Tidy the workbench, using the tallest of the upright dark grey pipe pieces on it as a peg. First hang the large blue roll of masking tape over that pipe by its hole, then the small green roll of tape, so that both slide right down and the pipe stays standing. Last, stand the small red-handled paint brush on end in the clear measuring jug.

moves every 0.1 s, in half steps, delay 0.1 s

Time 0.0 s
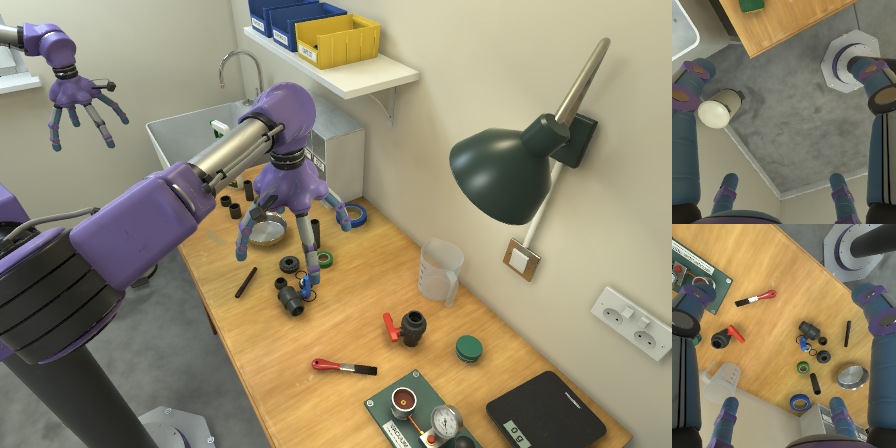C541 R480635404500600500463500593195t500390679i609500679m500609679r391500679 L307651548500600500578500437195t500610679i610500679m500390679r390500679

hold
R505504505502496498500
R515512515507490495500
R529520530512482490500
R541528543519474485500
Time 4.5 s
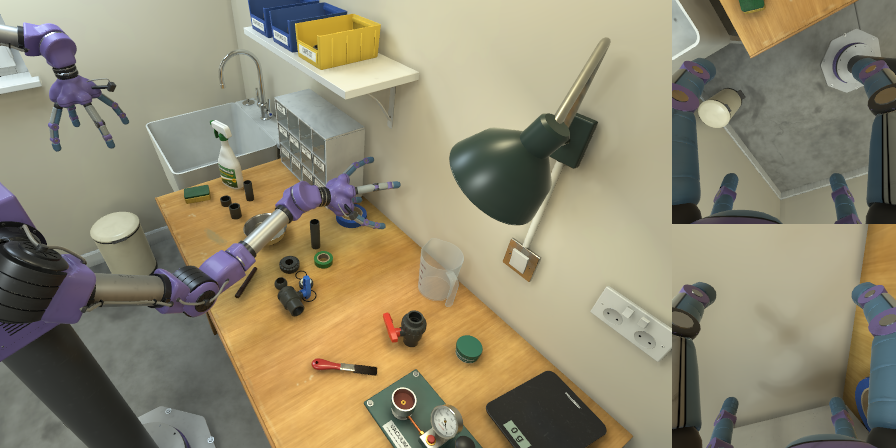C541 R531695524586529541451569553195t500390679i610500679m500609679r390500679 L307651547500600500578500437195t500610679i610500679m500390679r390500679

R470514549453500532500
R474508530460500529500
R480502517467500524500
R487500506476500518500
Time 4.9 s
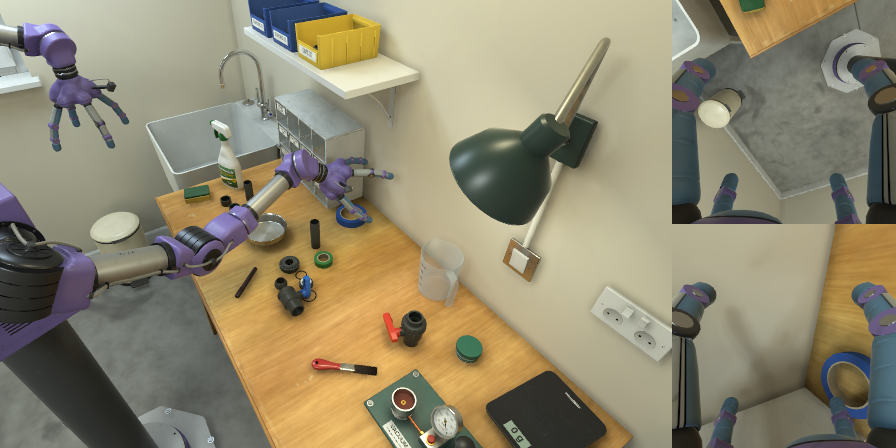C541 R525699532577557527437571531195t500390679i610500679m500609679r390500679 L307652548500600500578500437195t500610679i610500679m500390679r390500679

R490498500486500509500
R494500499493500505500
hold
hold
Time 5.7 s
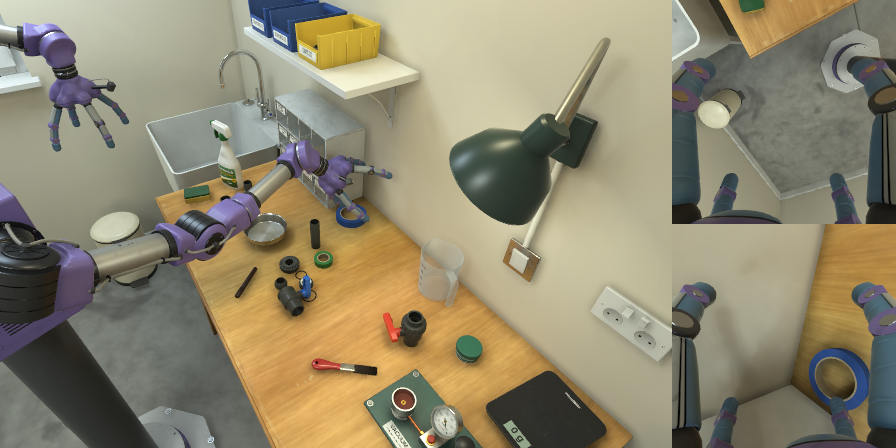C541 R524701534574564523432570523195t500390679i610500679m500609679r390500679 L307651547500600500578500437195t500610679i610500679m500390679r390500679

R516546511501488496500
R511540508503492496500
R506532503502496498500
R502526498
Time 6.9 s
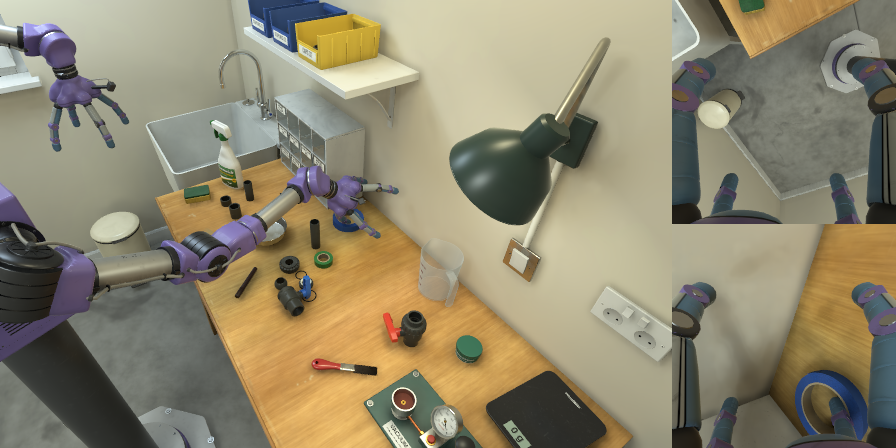C541 R529714526571563532431571511195t500390679i610500679m499609679r390500679 L307652548500600500578500437195t500610679i610500679m500390679r390500679

R518500430492486500500
R517500424492484500500
R515498422494482501500
R515500422494482501500
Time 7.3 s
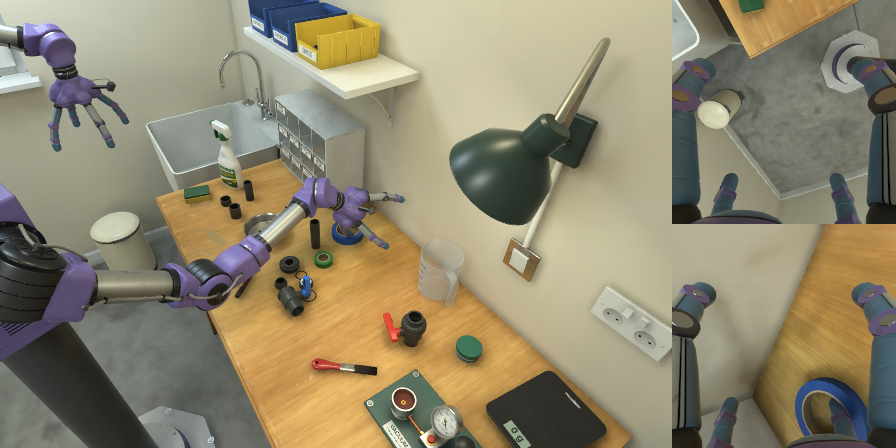C541 R532714511567565536430571500195t500390679i610500679m499609679r390500679 L307652547500600500578500437195t500610679i610500679m500390679r390500679

R515502422491484502500
R513500421491484502500
R513500423492484500500
R512502427494484501500
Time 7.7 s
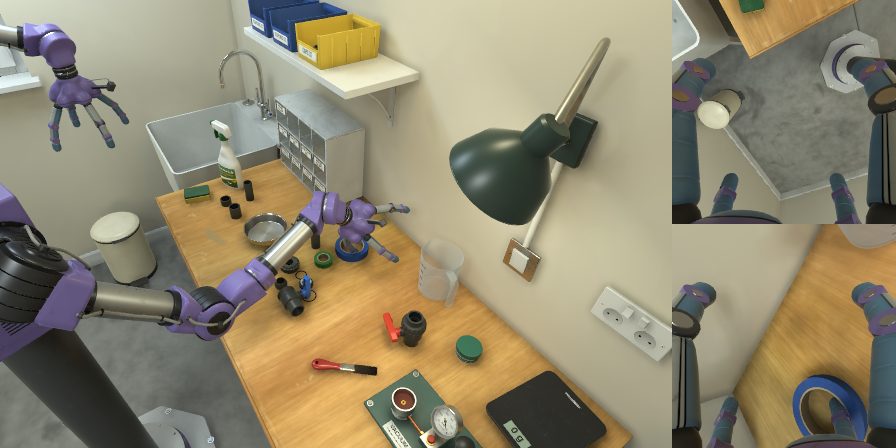C541 R535714494561568540430570487195t500390679i610500679m500609679r390500679 L307652548500600500578500437195t500610679i610500679m500390679r390500679

R511502435494486501500
R508498438494488501500
R507492442494488501500
R507470463496492501500
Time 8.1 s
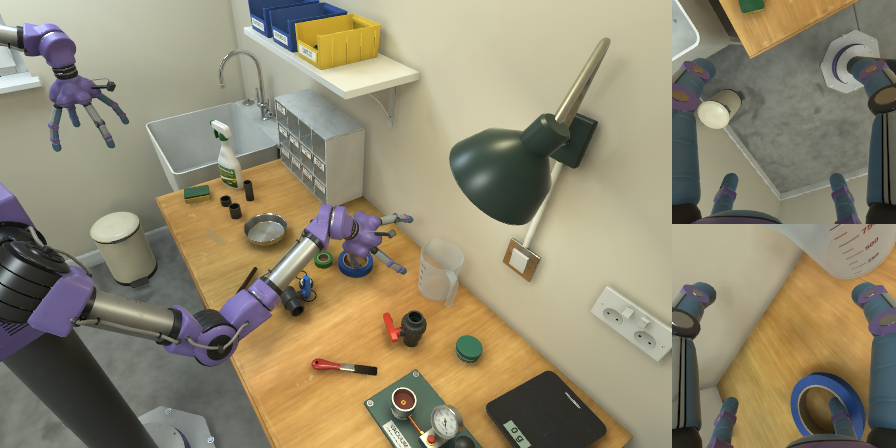C541 R536714481557570543432570477195t500390679i610500679m500609679r390500679 L307651547500600500578500437195t500610679i610500679m500390679r390500679

R503452486497498504500t500506500i494500500m500494500r506500500
R495462505491500513500t500512500i488500500m500488500r512500500
R486494509481502525500t500511500i489500500m500489500r511500500
R477520512472502537500t500509500i489500500m500489500r511500500
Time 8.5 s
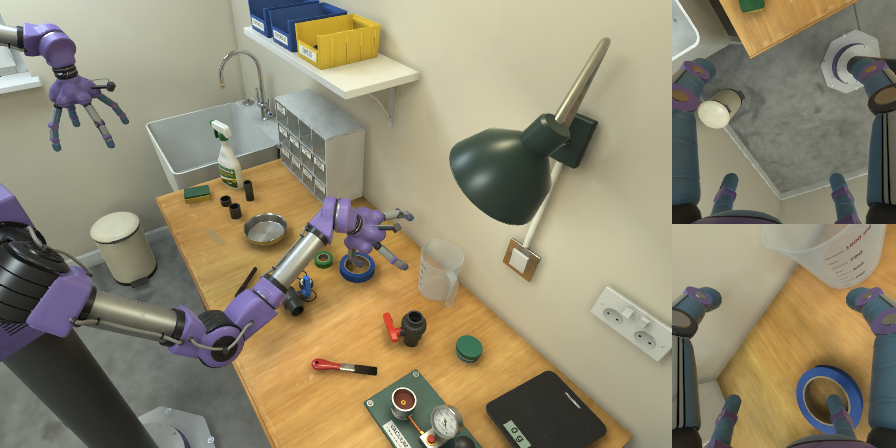C541 R535707478552575540429564472181t500399679i600500679m500600679r400500679 L307651547500600500578500437195t500610679i610500679m500390679r390500679

R469532512467504544500t500506500i489500500m500489500r511500500
R464536509464504546500t500505500i489500500m500489500r511500500
R460534508465502544500t500505500i489500500m500489500r511500500
R458528506468502541500t500507500i489500500m500489500r511500500
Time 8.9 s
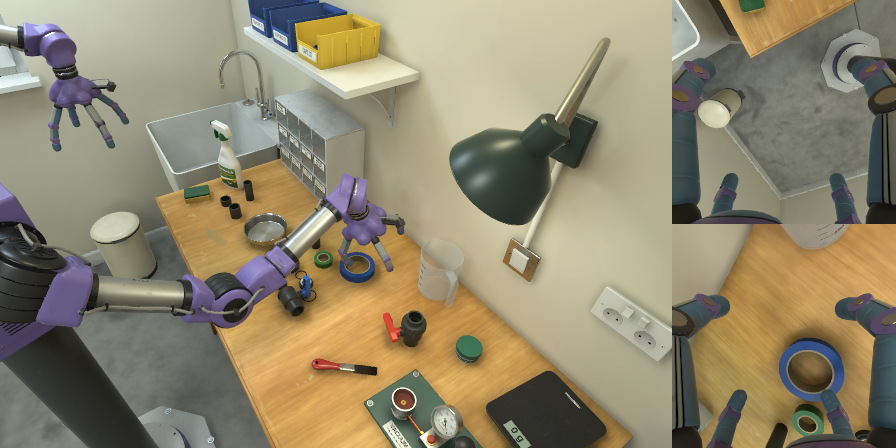C541 R528715479526595520413531463160t500408679i588500679m500587679r413500679 L307651547500600500578500437195t500610679i610500679m500390679r390500679

R459524502472502537500t500508500i496500500m500496500r504500500
R465518499478502528500t500509500i496500500m500496500r504500500
R474510497486502518500t500509500i497500500m500497500r503500500
R486504497492502509500t500503500i488500499m500488499r512500499
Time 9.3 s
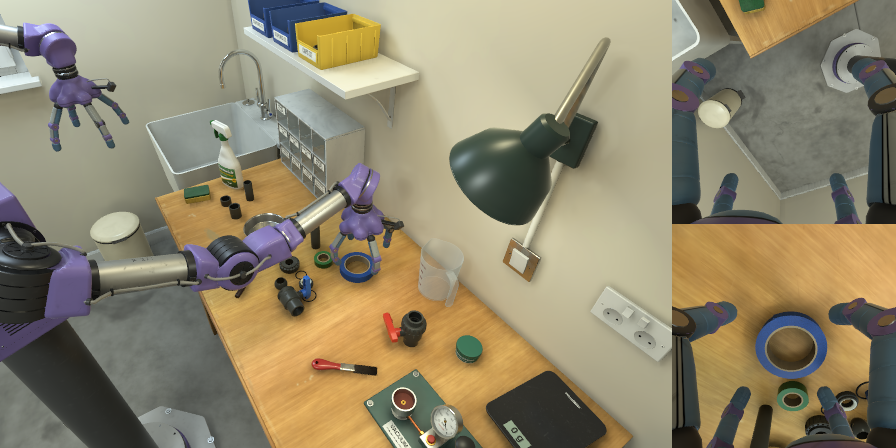C541 R519720479502600502408503461143t500418679i580500679m500580679r420500679 L307651547500600500578500437195t500610679i610500679m500390679r390500679

Ri498500500m500498500r502500500
R500500500t500502500i495500500m500496500r505500500
Ri505500500m500505500r496500500
R500502500t500504500i499500500m500499500r501500500
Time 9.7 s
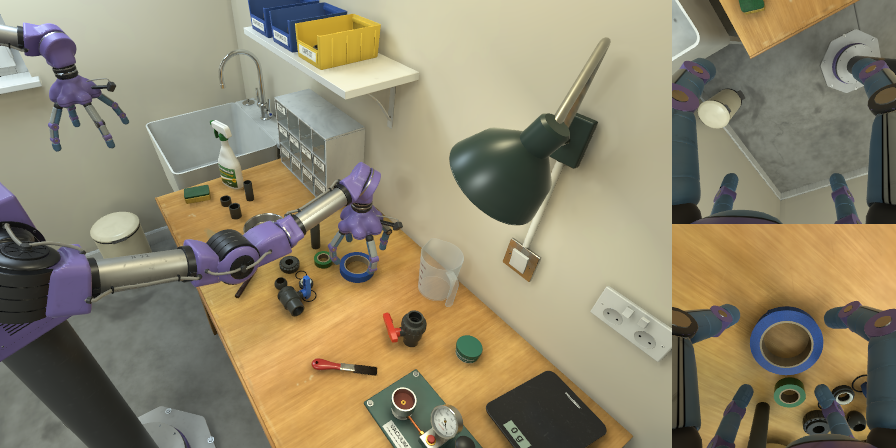C541 R518720478500600500408500461134t500421679i574500679m500574679r426500679 L307651547500600500578500437195t500610679i610500679m500390679r390500679

R496516499t500504500
R490534498t500502500i494500500m500495500r505500500
R490548500t500502500i499500500m500499500r501500500
R492552500
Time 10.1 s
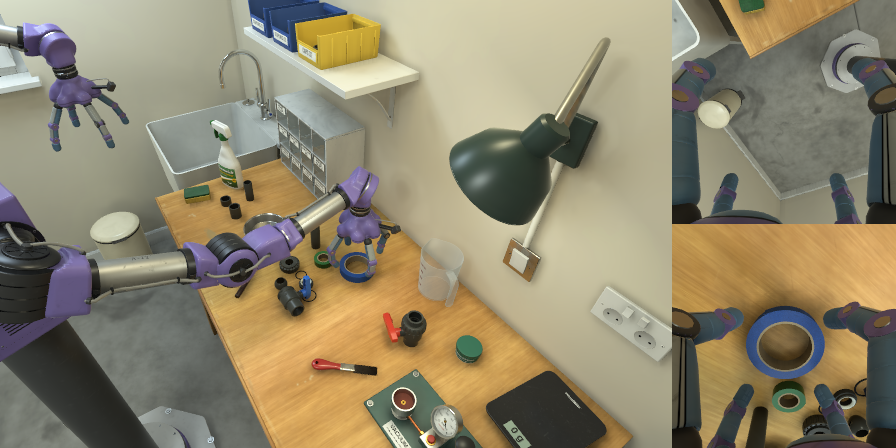C541 R517725478500600500408500461128t500425679i572500679m500573679r428500679 L307651547500600500578500437195t500610679i610500679m500390679r390500679

R496544499
R498534500
R500520500r499500500
hold
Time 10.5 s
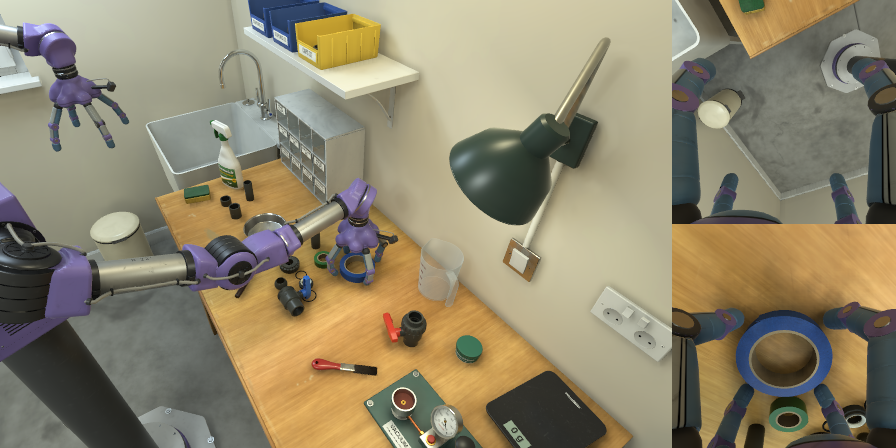C541 R516733478500600500408500461128t500426679i573500679m500573679r427500679 L307651547500600500578500437195t500610679i610500679m500390679r390500679

hold
Rt500504500i495500500m500495500r505500500
Rt500512500i488500500m500488500r512500500
Ri488500500m500488500r512500500
Rt500506500i495500500m500495500r505500500
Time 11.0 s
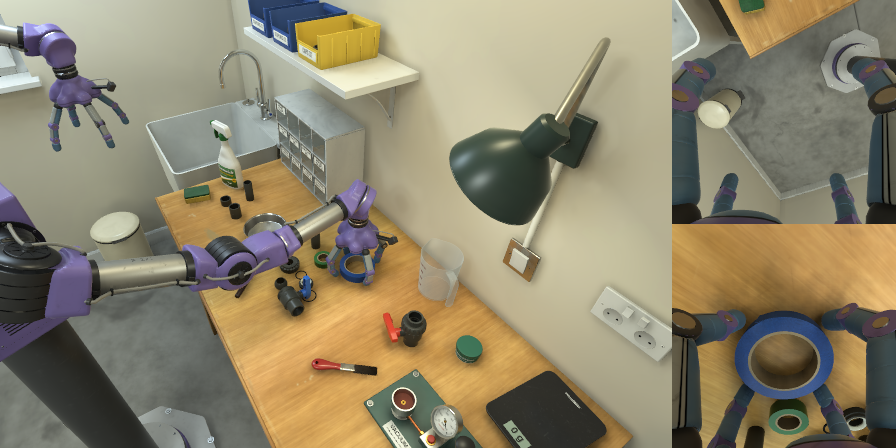C541 R516734478500600500408500461119t500430679i569500679m500569679r431500679 L307651547500600500578500437195t500610679i610500679m500390679r390500679

Rt500503499i495500499m500495499r505500499
Rt500506498i490500498m500491498r509500498
Rt500509498i485500497m500486497r514500497
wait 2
R500480502500498500500
R497460506500496500500
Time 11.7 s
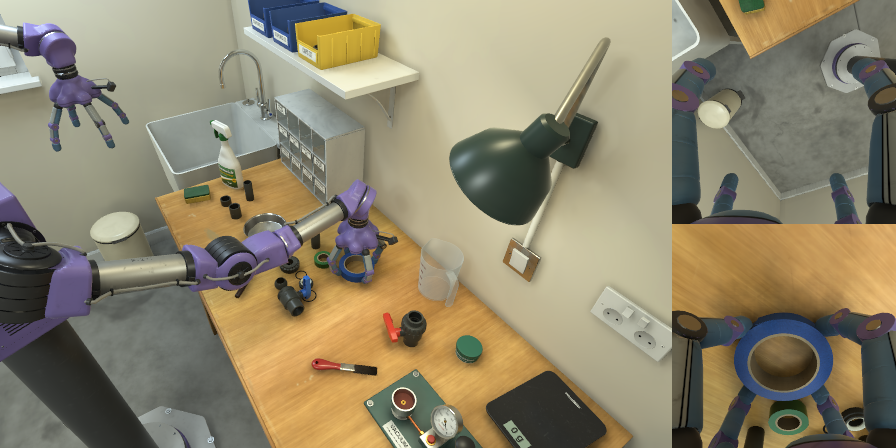C541 R516734478500600500408500461104t500438678i562500678m500561678r439500678 L307651547500600500578500437195t500610679i610500679m500390679r390500679

R493444515502490500500
R487432526504482501500
R475414542504472501500
R465402554504464501500
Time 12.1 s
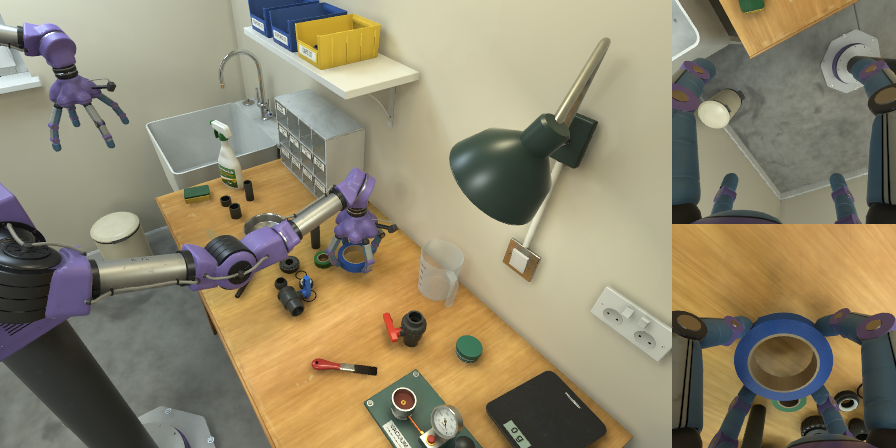C541 R515723481500600501411501454104t500438678i562500678m500561678r439500678 L307651547500600500578500437195t500610679i610500679m500390679r390500679

R454398560504458501500
R441406562502454502500
R424430565500450500500
R410458564496448499500
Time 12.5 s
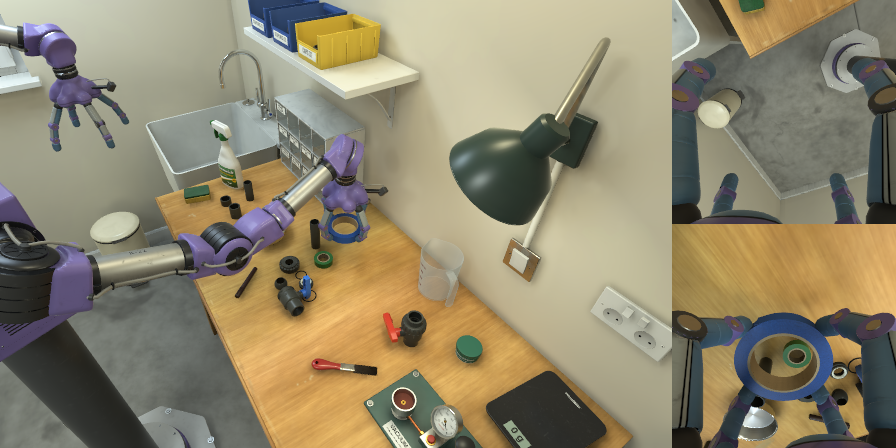C541 R505702493499600504428503430104t500438678i562500678m500561678r439500678 L307651547500600500578500437195t500610679i610500679m500390679r390500679

R408498551494454499500
R419526537494464499500
R443538521496478501500
R467528512498488502500
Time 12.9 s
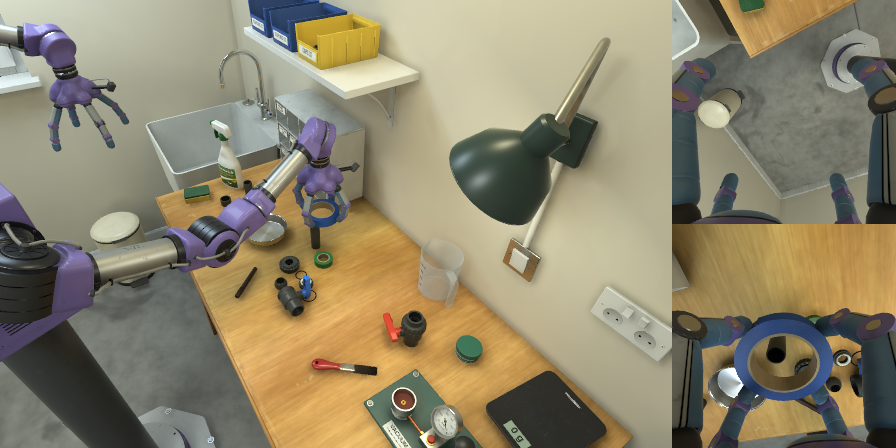C541 R487700504500600501455501411104t500438678i562500678m500561678r439500678 L307651547500600500578500437195t500610679i610500679m500390679r390500679

R487516506
R496506501
hold
hold
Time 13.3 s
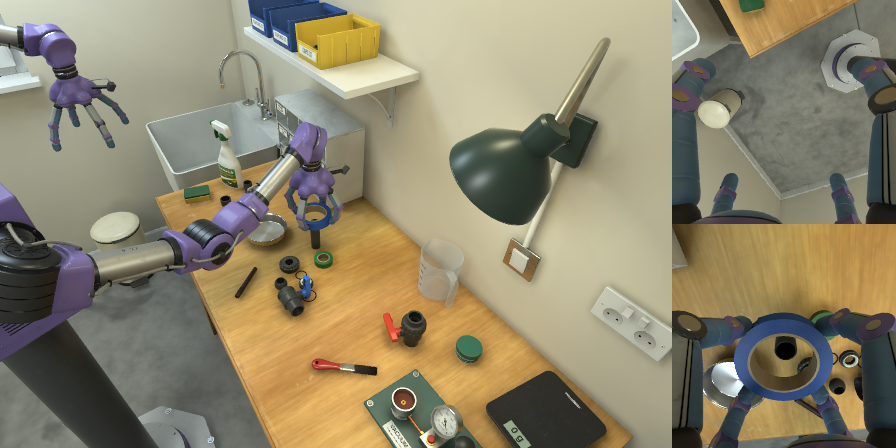C541 R482704506500600500460500408104t500438678i562500678m500561678r439500678 L307651548500600500578500437195t500610679i610500679m500390679r390500679

R498516500
R498534500
R495556505
R496566511
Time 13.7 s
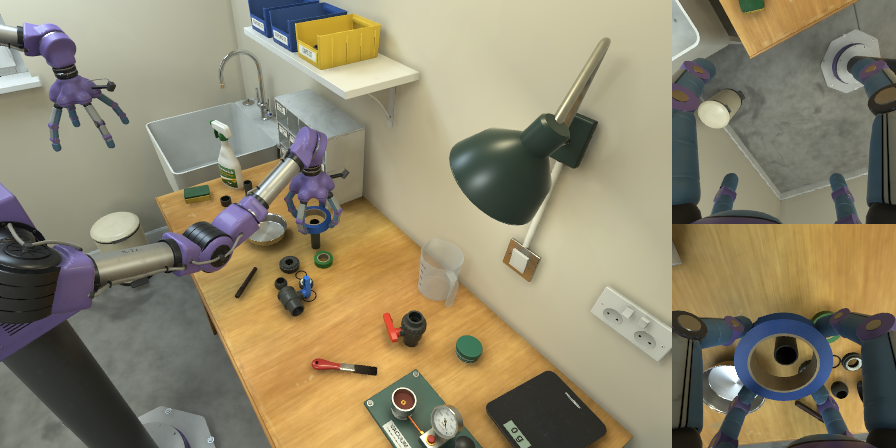C541 R482709506500600500460500408104t500438678i562500678m500561678r439500678 L307651547500600500578500437195t500610679i610500679m500390679r390500679

R494576511
R496576507
R497568504i487499498m501488498
R499556504
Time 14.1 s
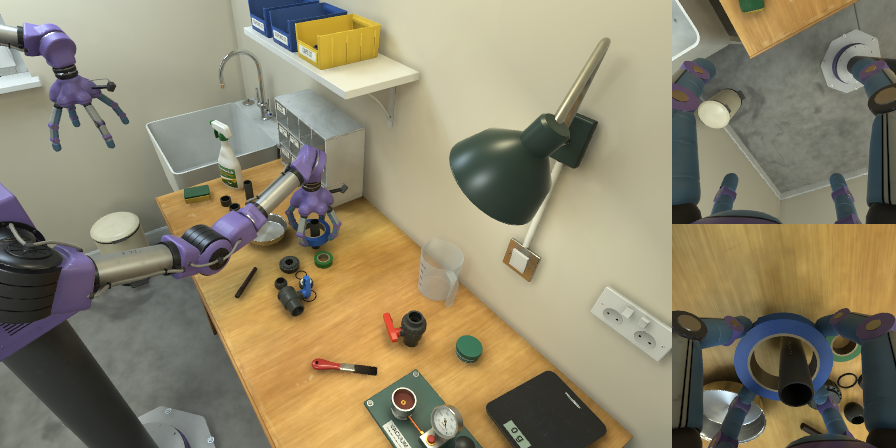C541 R481725508499600500460499408104t500438678i562500678m500561678r439500678 L307651547500600500578500437195t500610679i610500679m500390679r390500679

R500542500
R503530496
R507516487
R509506477
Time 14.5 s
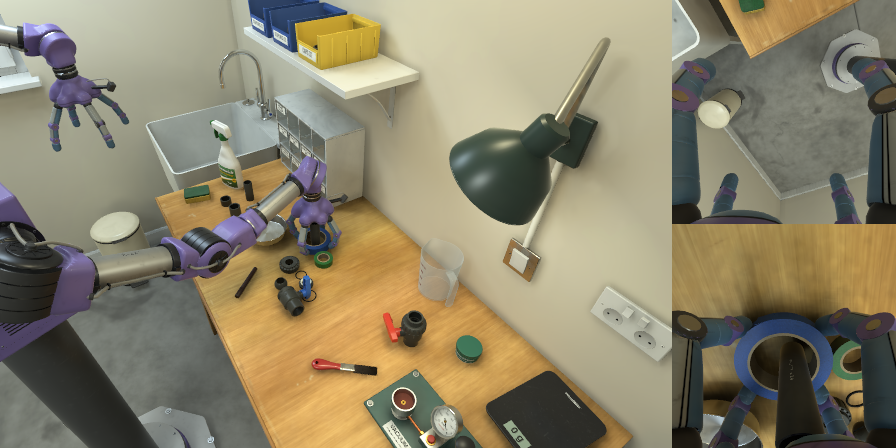C541 R481733507499600500460500408103t500438678i562500678m500560678r439500678 L307651547500600500578500437195t500610679i610500679m500390679r390500679

R509500475
R507500483
R500502498
R495500513
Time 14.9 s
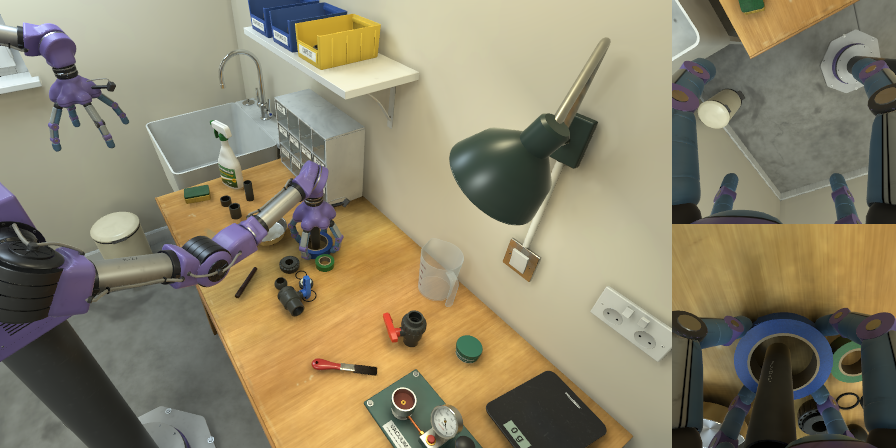C541 R483734503500600500460500408103t500438678i562500678m500560678r439500678 L307651547500600500578500437195t500610679i610500679m500390679r390500679

R495498513
R497500506
hold
hold
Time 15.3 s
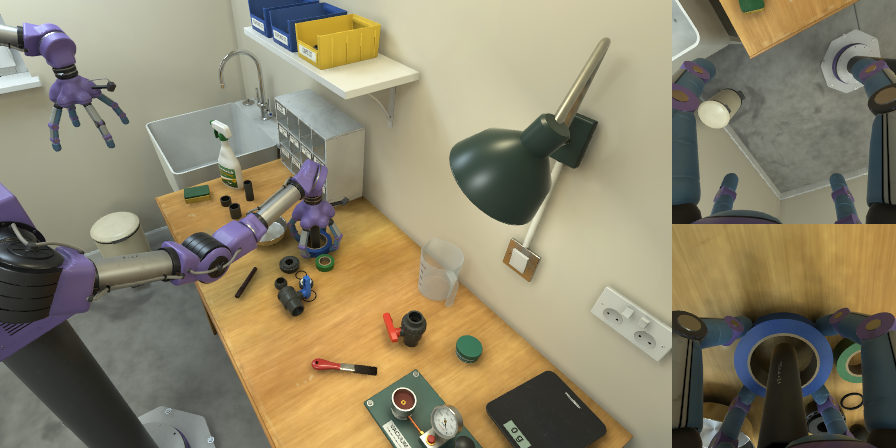C541 R482734505500600500460500408103t500438678i562500678m500560678r439500678 L307651547500600500578500437195t500610679i610500679m500390679r390500679

Rt500506499i490500498m500491499r509500499
Rt500502500i497500500m500497500r503500500
Rt500499500i501500500m500501500r499500500
Rt500497500i503500500m500503500r497500500
Rt500495500i505500500m500505500r495500500
Rt500490500i511500500m500511500r489500500
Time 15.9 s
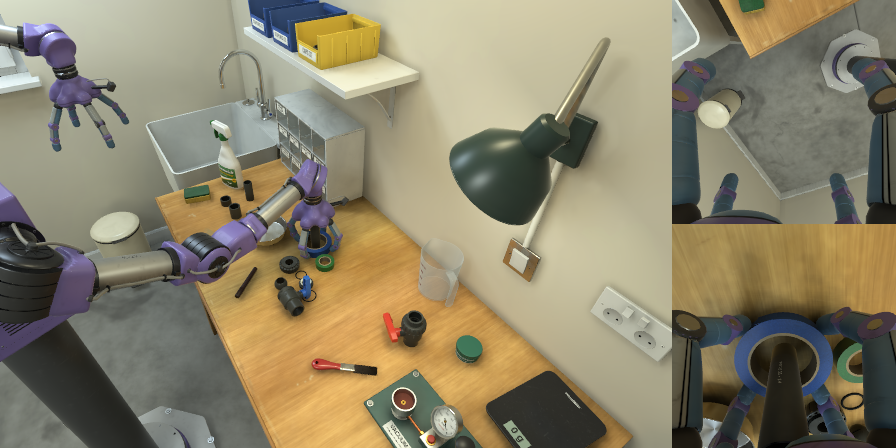C541 R482734505500600500460500408108t500435679i564500679m500563679r436500678 L307651547500600500578500437195t500610679i610500679m500390679r390500679

Rt500493500i508500500m500509500r491500500
hold
hold
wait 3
R500482500
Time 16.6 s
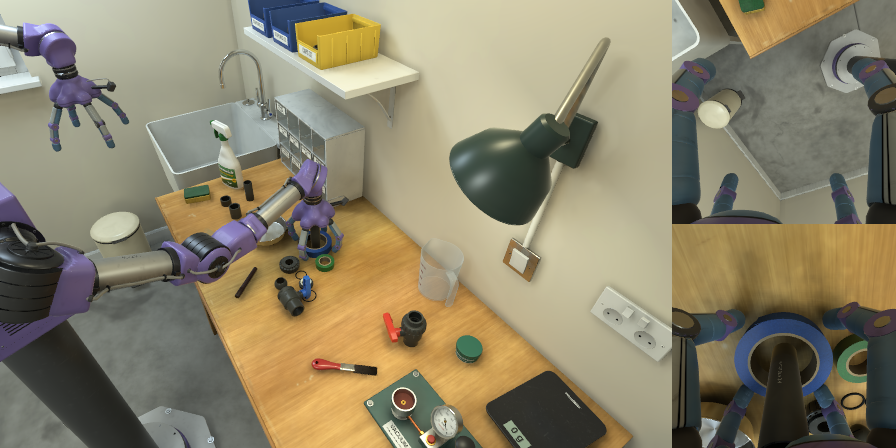C541 R482734505500600500460500408125t500427679i572500679m500572679r427500678 L307651547500600500578500437195t500610679i610500679m500390679r390500679

R500458500
R500430500
R500410500t500506500i494500500m500494500r506500500
R503396496t500512500i488500500m500488500r512500500
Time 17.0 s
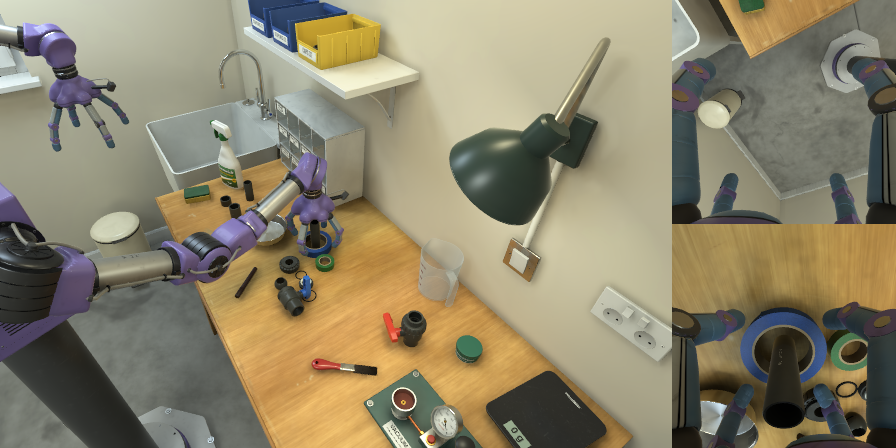C541 R482726505500600501460500408125t500427679i572500679m500572678r427500678 L307651547500600500578500437195t500610679i610500679m500390679r390500679

R505404485t500512500i488500500m500488500r512500500
R514472458500506500500t500512500i488500500m500488500r512500500
R522542431502512500500t500512500i488500500m500488500r512500500
R526570420502512500500t500512500i488500500m500488500r511500500
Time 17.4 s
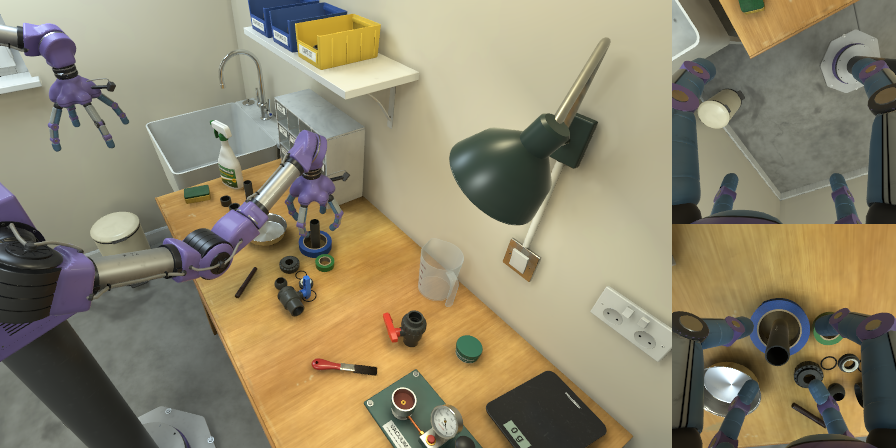C541 R483709502501600501459502409100t500441679i560500679m500560679r439500679 L307652547500600500578500437195t500610679i610500679m500390679r390500679

R527554424502510498500t500501500i498500500m500498500r502500500
R522532441503508496500t500505499i493500499m500493499r507500499
R516518458501506496500t500501500i499500500m500499500r501500500
R510508480t500506499i492500499m500493499r507500499
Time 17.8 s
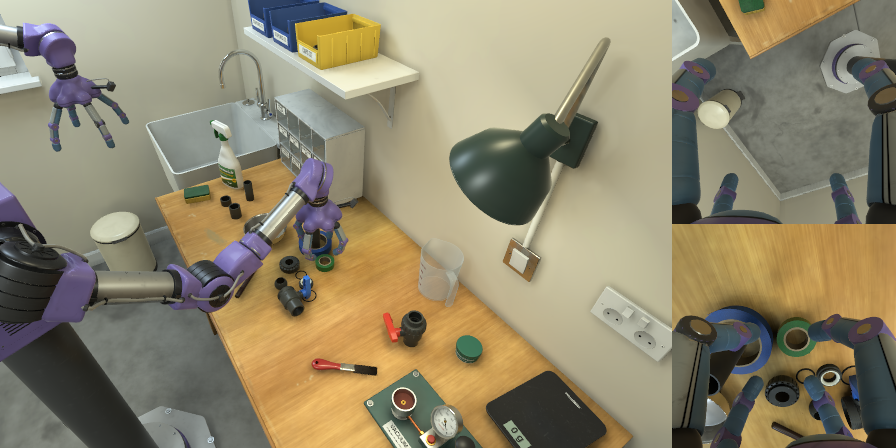C541 R489721486503600504452504413083t500449679i552500679m500551679r448500678 L307651547500600500578500437195t500610679i610500679m500390679r390500679

R504502493t500501501i499500501m500499501r502500501
R500500500500500500500t500502499i496500499m500496499r504500499
Rt500499501i501500501m500501501r500500501
hold
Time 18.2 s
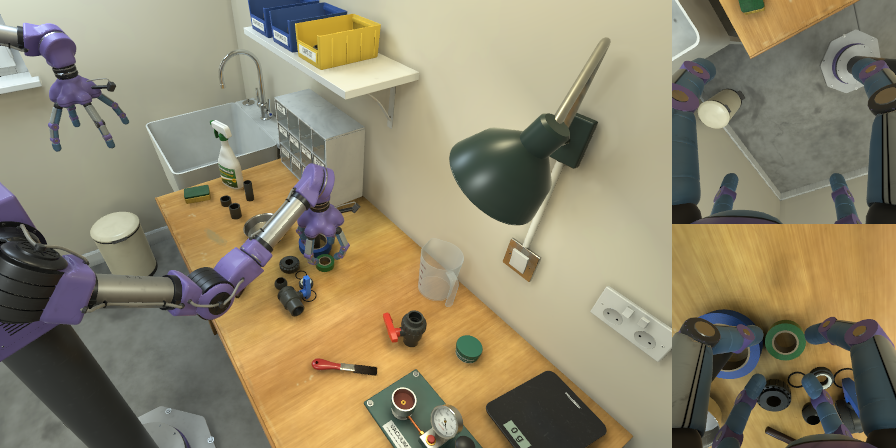C541 R490721483504600504451505413073t500453678i546500678m500546678r453500678 L307651547500600500578500437195t500610679i610500679m500390679r390500679

R500502500
R500514500500494500500
R500530500500488500500
R500542500500488500500
R500548500500490500500
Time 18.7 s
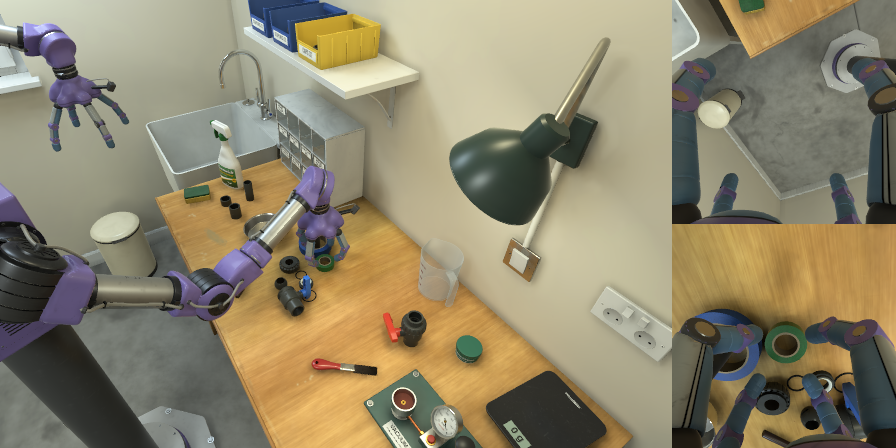C541 R490725484503600504455505411076t500452679i548500679m500548679r452500679 L307651547500600500578500437195t500610679i610500679m500390679r390500679

R500542500
R500532500
R500516500
hold
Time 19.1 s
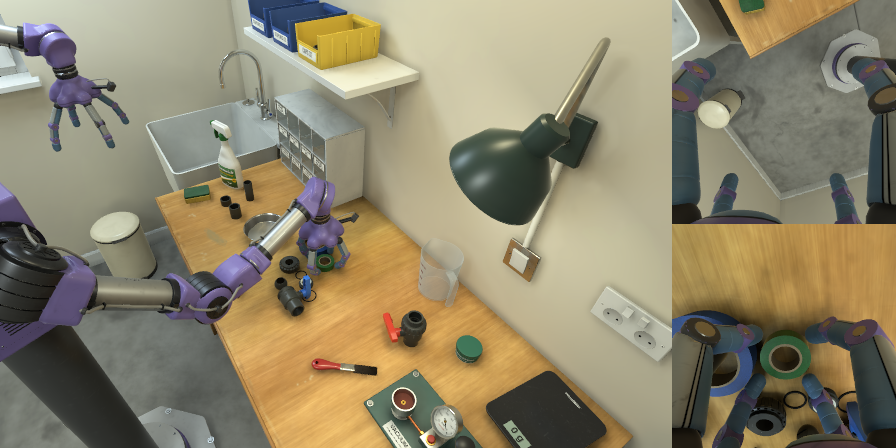C541 R490733484503600504459505409076t500452679i548500679m500548679r452500679 L307651547500600500578500437195t500610679i610500679m500390679r390500679

Rt500507500i493500500m500494500r506500500
Rt500513500i487500500m500488500r512500500
Rt500512500m500488500r512500500
Rt500506500i493500500m500495500r506500500
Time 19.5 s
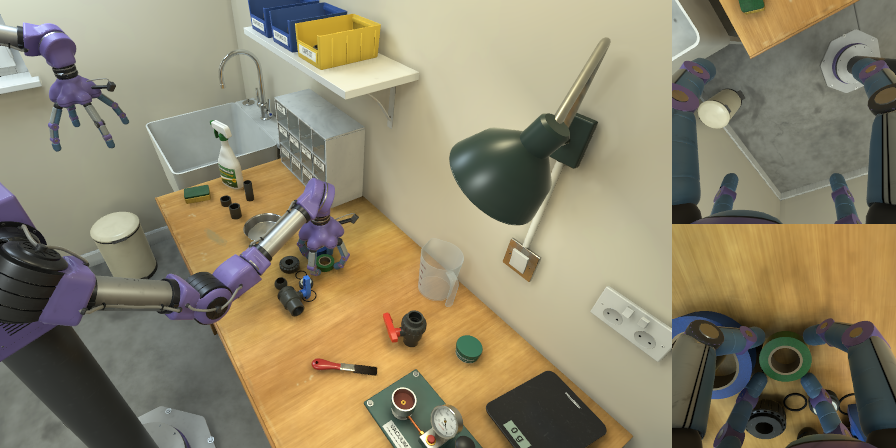C541 R490734484503600504458505409065t500459679i542500679m500543679r457500679 L307651547500600500578500437195t500610679i610500679m500390679r390500679

Rt500502499i497500499m500498499r502500499
Rt500506497i491500496m500492497r507500497
Rt500510496i486500494m500486495r513500495
R500502500t500512495i483500493m500484494r516500494
Rm501484494
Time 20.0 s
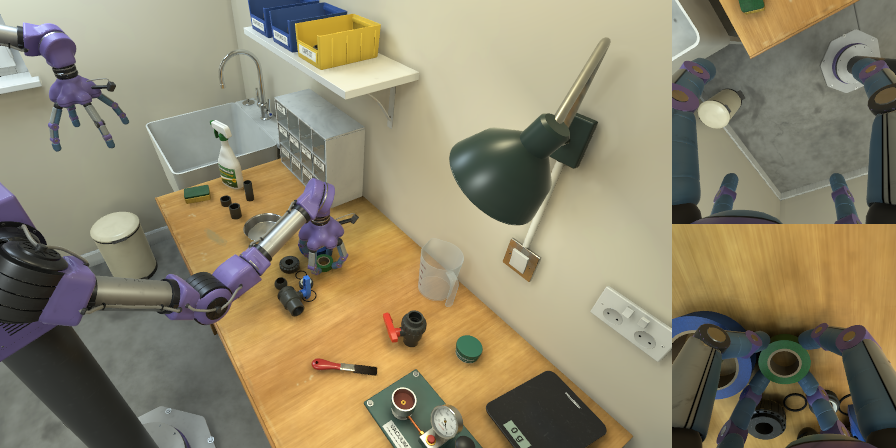C541 R490734483503600504458505409056t500464679i537500679m499539679r462500679 L307651547500600500578500437195t500610679i610500679m500390679r390500679

Rr515500494
Rt500510496
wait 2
R500486500
R502470500
R506452499500496498500
R508440500500494498500
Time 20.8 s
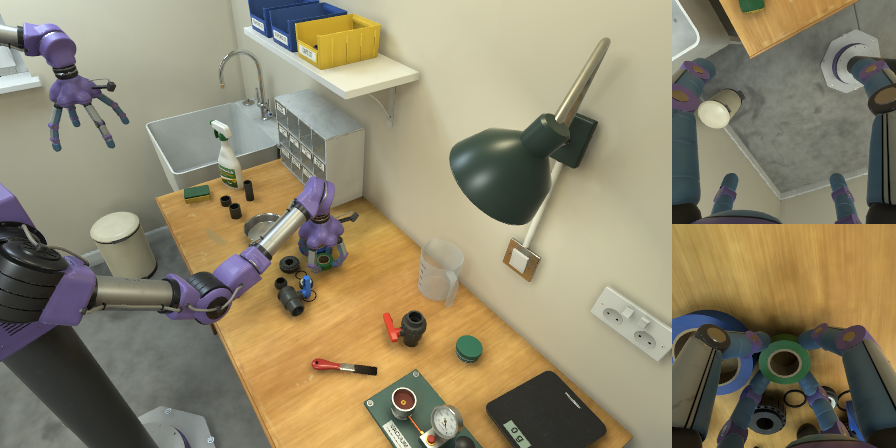C541 R490731483503600504458505409055t500464679i537500679m500538679r463500679 L307651547500600500578500437195t500610679i610500679m500390679r390500679

R511422504498490498500
R512408513499488496500
R507402528501488496500
R500404543501490496500
